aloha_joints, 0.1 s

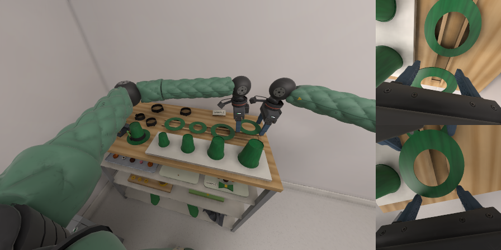R joints 88 53 -86 114 -90 90 -28, 710 -222 99, 0 5 -100, 100 -1 0, 80. L joints 86 23 -84 104 88 -84 -9, 710 -111 97, 1 -19 -98, 100 0 1, 81. Torso joints 594. Base. Head 14 39. Camera 147 17 523, 74 19 -64, 25 -97 -1
[1.498, 0.398, -1.474, 1.817, 1.533, -1.460, -0.157, 0.73, 1.532, 0.919, -1.502, 1.994, -1.565, 1.566, -0.491, 0.73, 0.594, 0.000, 0.000, 0.000, 0.249, 0.687]

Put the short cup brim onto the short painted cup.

[1.525, 0.477, -1.449, 1.907, 1.579, -1.480, -0.145, 0.73, 1.562, 0.867, -1.477, 2.037, -1.525, 1.595, -0.396, 0.73, 0.590, 0.000, 0.000, 0.000, 0.251, 0.688]
